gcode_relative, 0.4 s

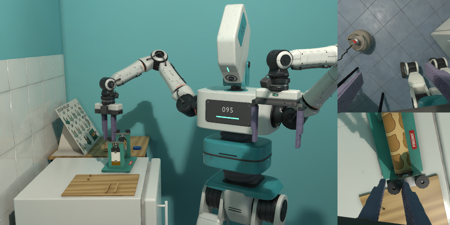R 230 -574 170, 0 0 -100, -14 99 0, 34. L 353 263 298, 0 0 -100, 0 -100 0, 128. Base. Camera 1494 613 607, -82 -55 -18, -55 83 -1

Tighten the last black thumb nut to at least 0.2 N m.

T1 G91 G1 X0.2 Y0.7 Z0.1 A0.0 B0.0 C29.2 S33.8
